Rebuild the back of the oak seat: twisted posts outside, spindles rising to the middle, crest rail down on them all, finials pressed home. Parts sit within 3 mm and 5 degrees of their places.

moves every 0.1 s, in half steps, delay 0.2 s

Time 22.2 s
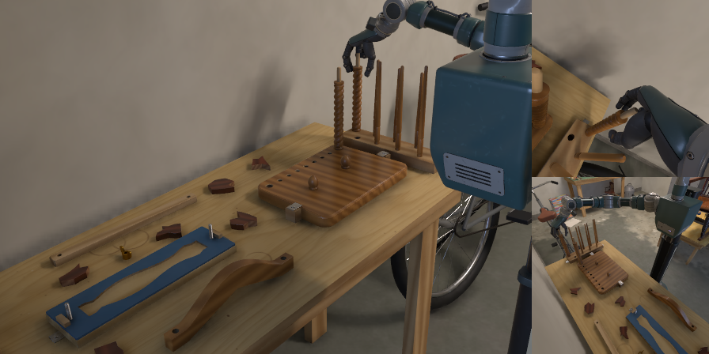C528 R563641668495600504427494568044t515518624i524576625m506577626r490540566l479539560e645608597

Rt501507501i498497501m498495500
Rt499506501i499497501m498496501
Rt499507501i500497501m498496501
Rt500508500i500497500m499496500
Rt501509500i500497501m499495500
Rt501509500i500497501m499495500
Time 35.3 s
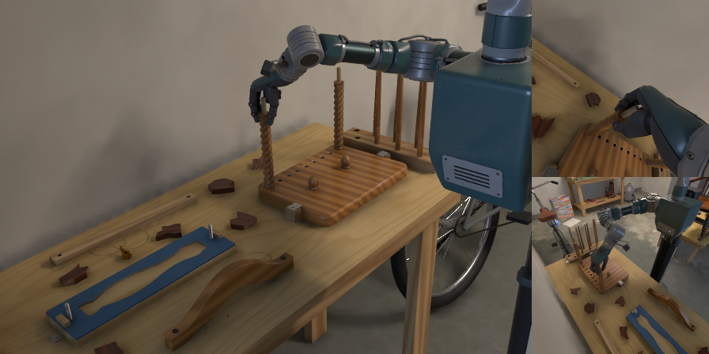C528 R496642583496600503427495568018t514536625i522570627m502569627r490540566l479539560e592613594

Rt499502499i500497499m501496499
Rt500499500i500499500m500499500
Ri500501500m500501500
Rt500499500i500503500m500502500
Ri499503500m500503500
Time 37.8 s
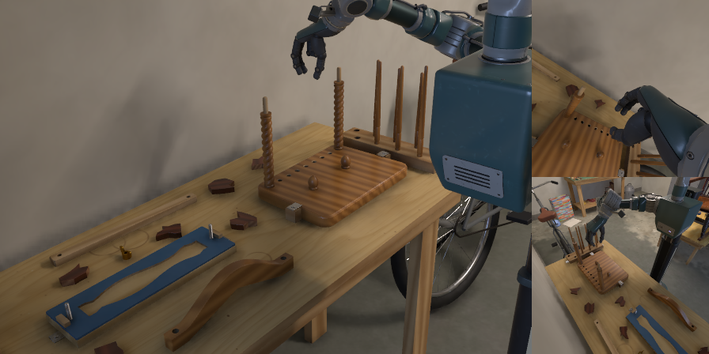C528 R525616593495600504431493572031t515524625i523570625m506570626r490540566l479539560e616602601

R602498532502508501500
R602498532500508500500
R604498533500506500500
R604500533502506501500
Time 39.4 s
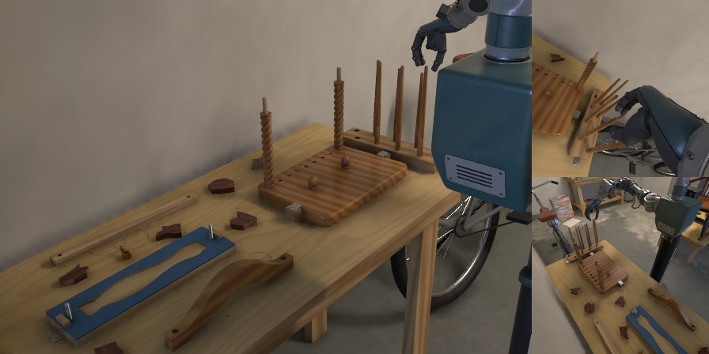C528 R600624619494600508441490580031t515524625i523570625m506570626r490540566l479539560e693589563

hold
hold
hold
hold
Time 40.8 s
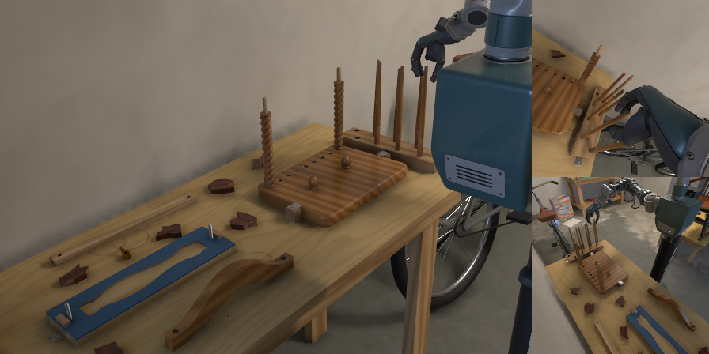C528 R600630619494600508441490580028t515525625i523569625m506568626r490540566l479539560e693588563

Rt500505500i500496500m500494500
Rt500504500i500496500m500494500
Rt500505500i500496500m500494500
Rt500505500i500496500m500494500
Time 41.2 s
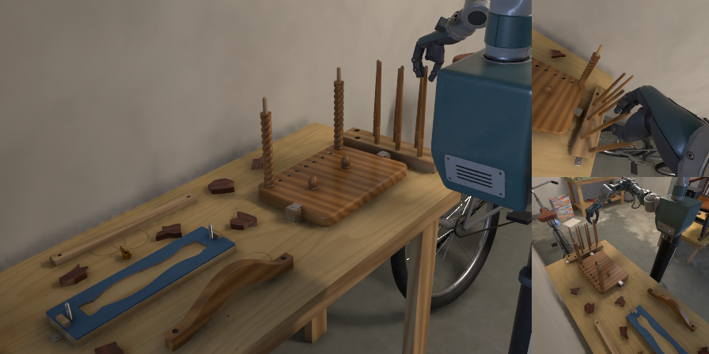C528 R600630619494600508441490580016t515531625i523564625m506561626r490540566l479539560e693588563

Rt500505500i500496500m500494499
Rt500505500i500496500m500494499
Rt500505500i500495500
Rt500501500i500497500
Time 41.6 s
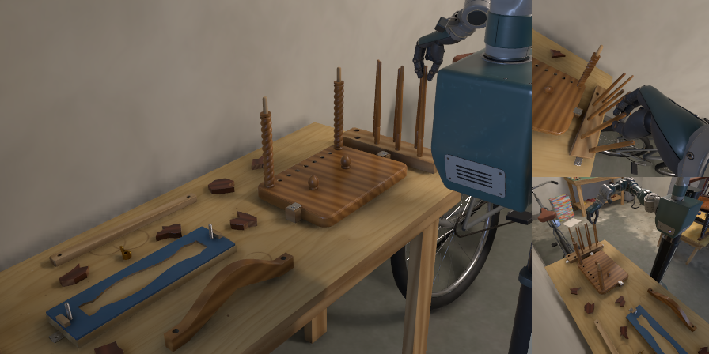C528 R600630619494600508441490580004t515537625i523559625m506553625r490540566l479539560e693588563

Rt500505498i500498499m500500499r500500499l500500499
Rt501509496i499497498m500498498r500500497l500500498
Rt501512495i499495498m500497498l501500497
Rr500500497l501501497
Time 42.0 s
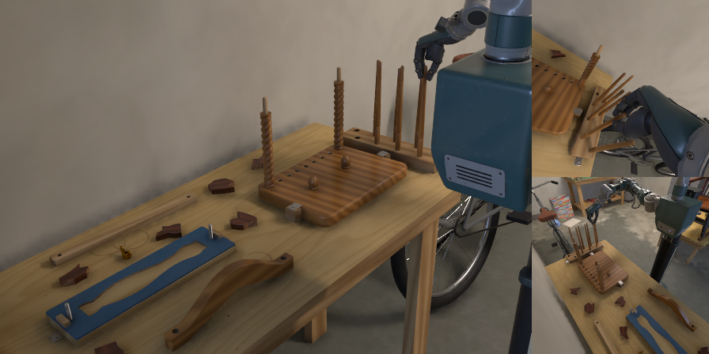C528 R600630619494600508441490580001t515538625i524558626m506551625r490540566l478539559e693588563

Rt501507498m500498500r500500497
Rt501504499m500500501r500500497l501501498
Rr500500497l500500498
Rt502505499l501498499
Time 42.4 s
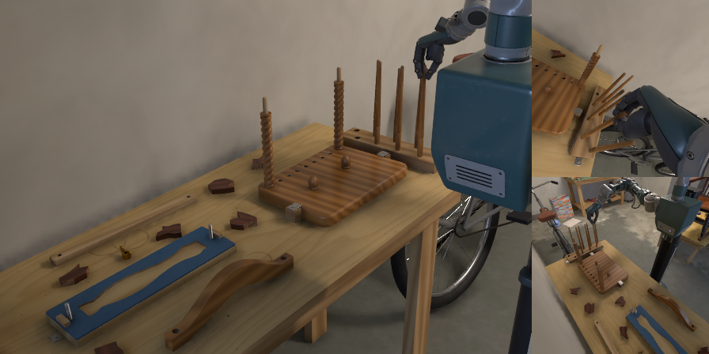C528 R600630619494600508441490580000t515541623i524558626m506549624r490540562l479540556e693588563

hold
Rm500500499l501499500
Rt501506498
hold
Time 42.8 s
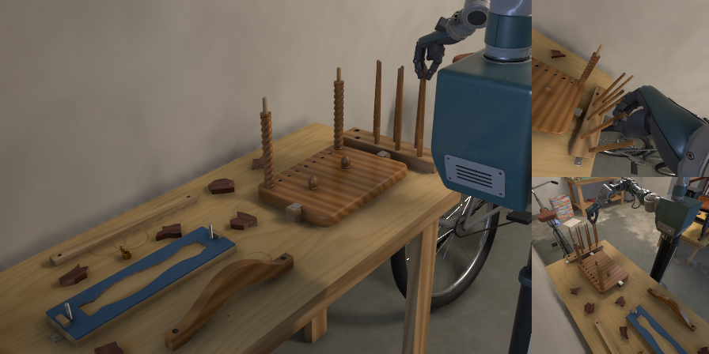C528 R600630619494600508441490580000t515540624i524558626m506549624r490540560l479538555e693588563

hold
hold
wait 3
R500478497
R500456497
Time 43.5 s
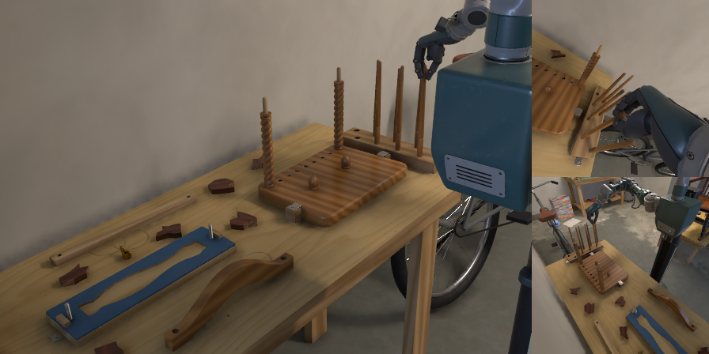C528 R600630619494600508441490580000t515541624i524558626m506550624r490540560l479539555e693588563

R491434495
R478426495
R451434494
R426452490
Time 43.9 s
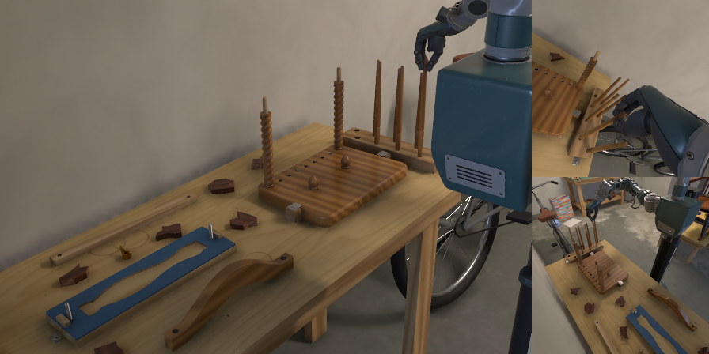C528 R599622619494599508441490580000t515541624i524558626m506550624r490540560l479539555e692589564

R405474488
R393490487
R389498486
R390498484e388524567
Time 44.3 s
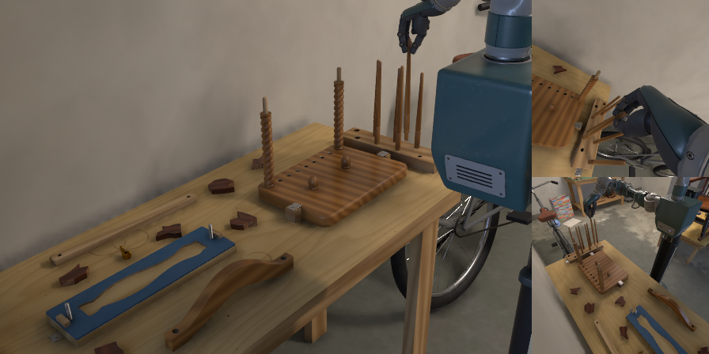C528 R586612618494600508441490580000t515541624i524558626m506550624r490540560l479539555e679595579

R391498483e388514554
R391498483
R392500486
R392500486
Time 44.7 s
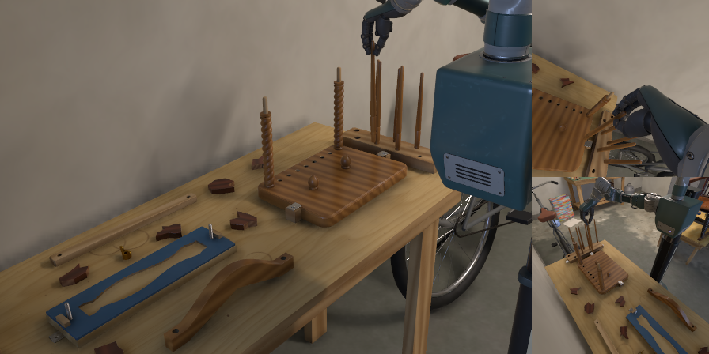C528 R563612616494600508441490580000t515541624i524558626m506550624r490540560l479539555e655600595

R394500485
R397500485
R409506486
R423516488
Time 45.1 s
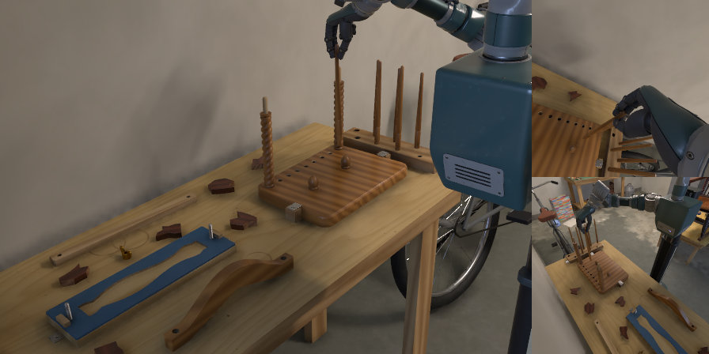C528 R540613613495600507441491580000t515541624i524558626m506550624r490540560l479539555e631602601

R443528491e458506498
R464534494
R482530496
R494522495
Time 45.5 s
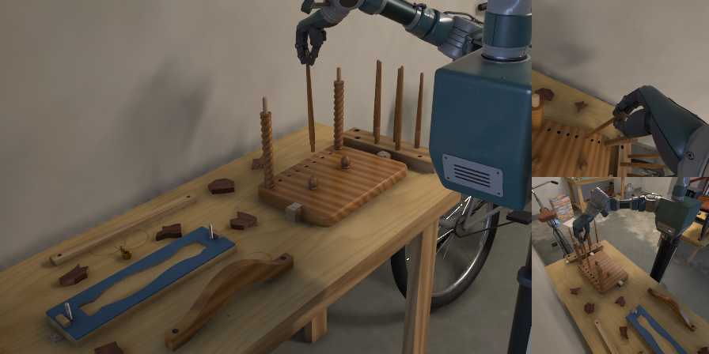C528 R523616611495600507441491580000t515541624i524558626m506550624r490540560l479539555e615603601

R499514494
R501510496
R500506497
R500504497
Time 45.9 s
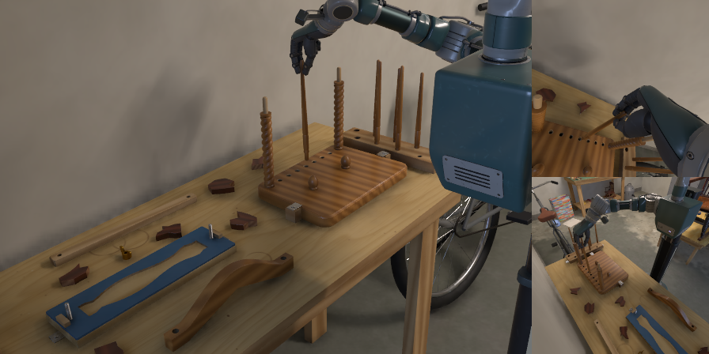C528 R521621611494600508441490580000t515541624i524558626m506550624r490540560l479539555e614605600

hold
hold
hold
hold
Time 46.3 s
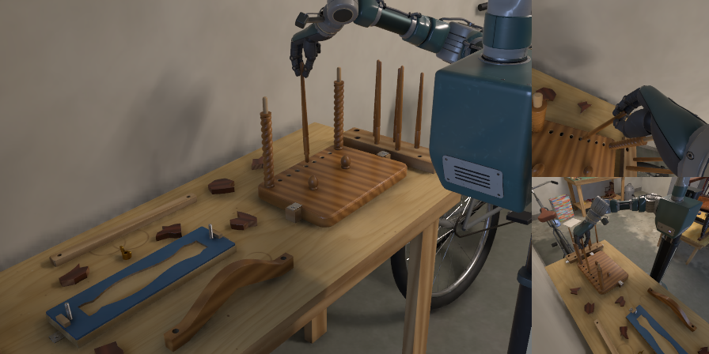C528 R520623611494600508441490580000t515541624i524558626m506550624r490540560l479539555e615606600

hold
R501498496
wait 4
R498500496
R495502493
R493504492
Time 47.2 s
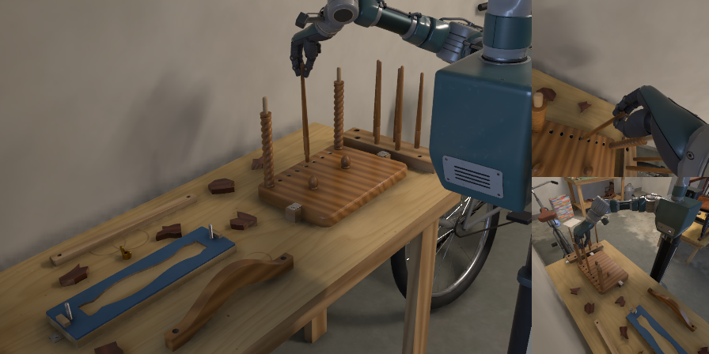C528 R521623611494600508441490580000t515541624i524558626m506550624r490540560l479539555e615606600

R496502492
R498502493
R497502495
R498506496
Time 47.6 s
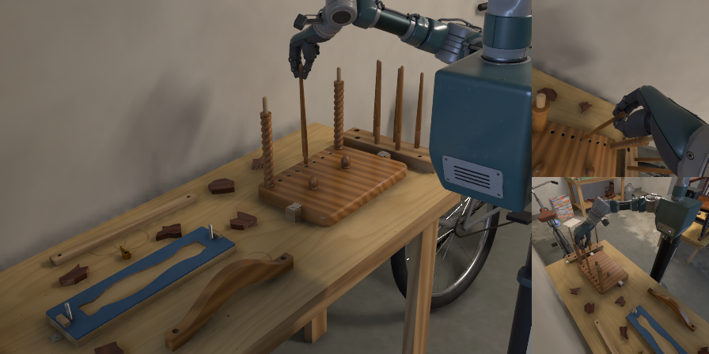C528 R520623610494600508441490580000t515541624i524558626m506550624r490540560l479539555e614606600

R500508497
R502510497
R502510497
R504510498
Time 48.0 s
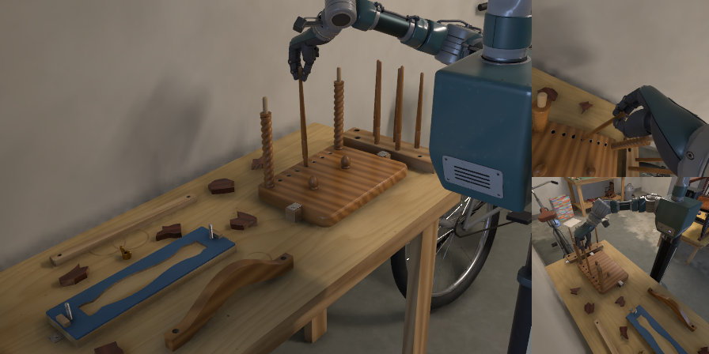C528 R519625610494600508441490580000t515541624i524558626m506550624r490540560l479539555e614607600

R504510498499500502500
R504510498
R504510498500500503500
R506510499500500503500
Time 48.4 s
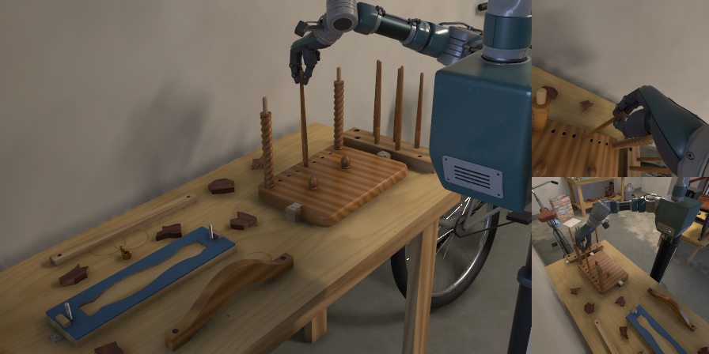C528 R520627610493600507441490580000t515541624i524558626m506550624r490540560l479539555e615608600

R506510499
R504508498499500502500
R502508497499500502500
hold
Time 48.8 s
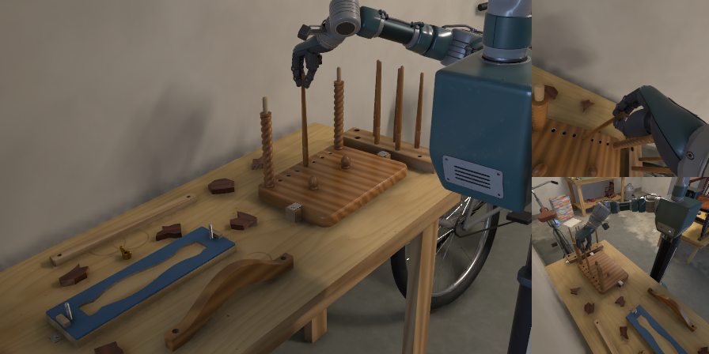C528 R521630611492599507442490580000t515541624i524558626m506550624r490540560l479539555e617610600

hold
hold
Rt501503499i499497499
Rt500499500i500499500
Ri500501500m500501500
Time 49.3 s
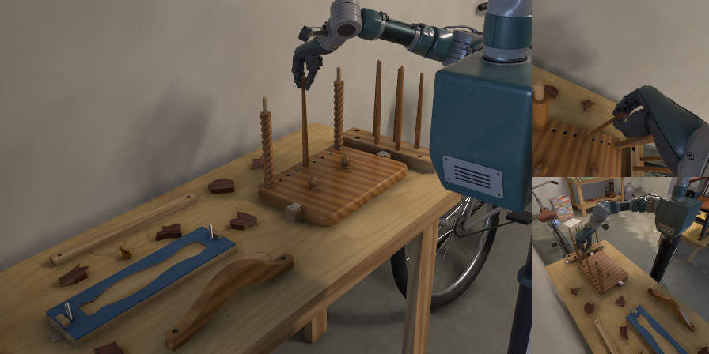C528 R521631611491599506442490581000t515541624i524558626m506550624r490540560l479539555e618611600

Rt500498500i500502500m500502500
Rt500498500i500502500m500503500
R500498497t500497500i500503500m500504500
Rt500492500i500507499m500512501r500500502l500500502
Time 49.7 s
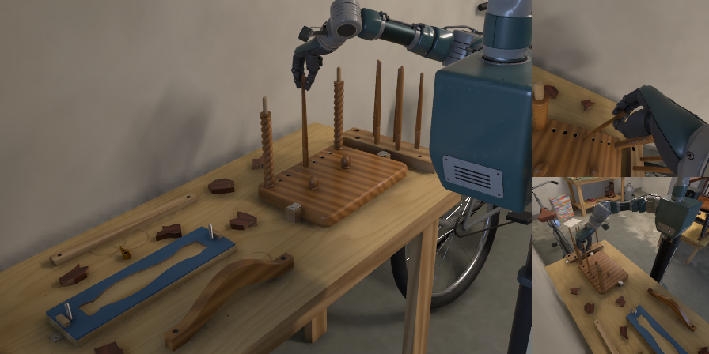C528 R521631611491599506442490581001t515539624i524560626m506550623r490540560l479539555e618611600

Rt500492500i499505499m500512501r500501503l500500503
Ri499502500r500500504
Rt500496500m500504501r500501503l500500503
R500488497r500500502
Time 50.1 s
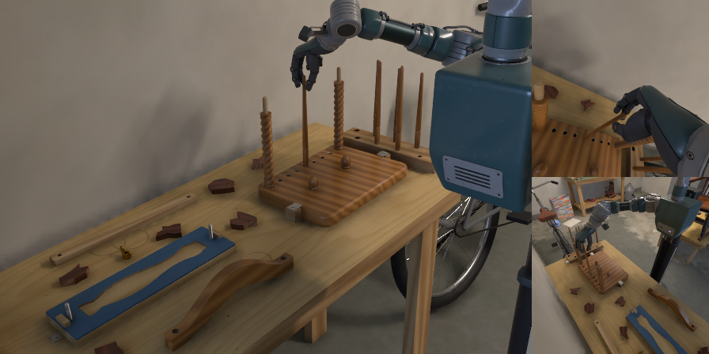C528 R521631611491599506442490581015t515533624i524566625m506561624r490540562l479538556e618611600

R501470496r500500502
R504452498l500501501
R507442501
R524446511
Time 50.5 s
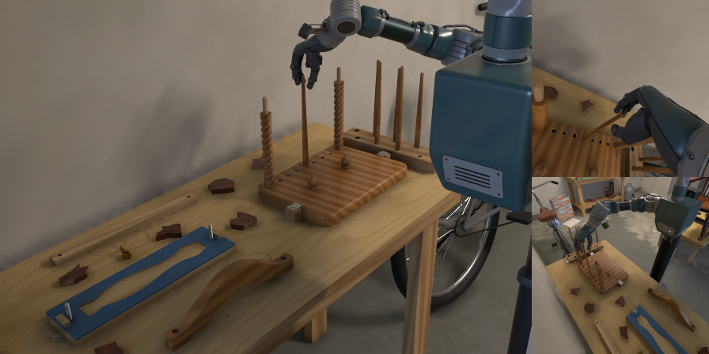C528 R521628611491599506442490581021t515529624i523565626m506565625r490541565l479538559e617610600

R549462526
R573478540501502498500e570486502
R588488549501504498500e584490497
R593494553501504498500e593494492
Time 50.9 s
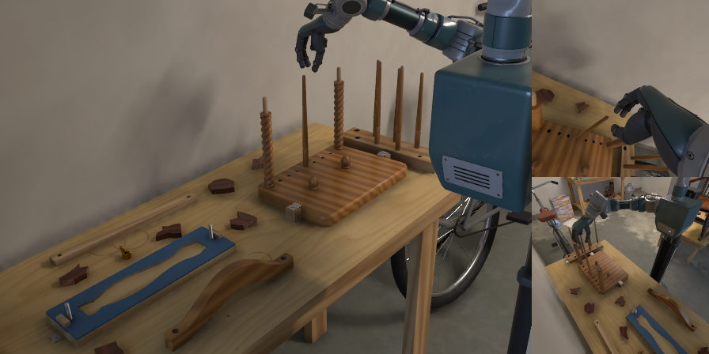C528 R526618614492599507442490580021t515529624i523565626m506565625r490541566l479539560e621605601

R595498554501504498500
R593500556501504498500
R593498556501504498500
R595502554501504498500
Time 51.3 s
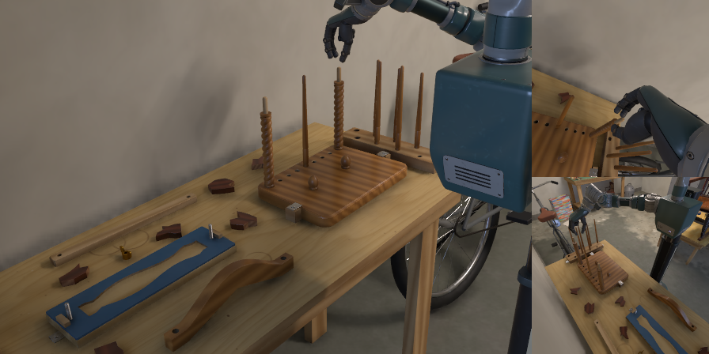C528 R546617626493599508444490582021t515529624i523565626m506565625r490541566l479539560e639604599

R593508553501504498500
R581522546
R560538534
R538550520
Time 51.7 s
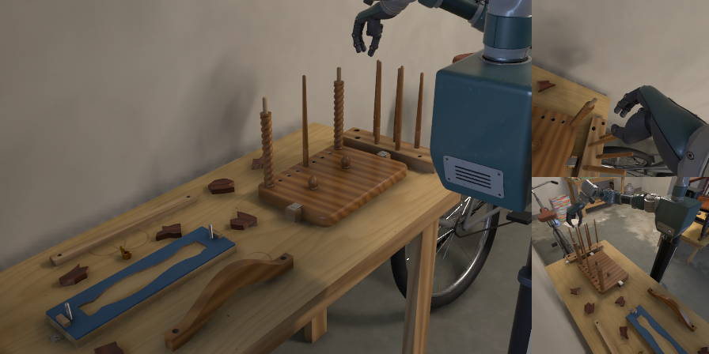C528 R565617638494599509446489583021t515529624i523565626m506565625r490541566l479539560e656603594

R515558507
R503554500
R498542496
R501524496
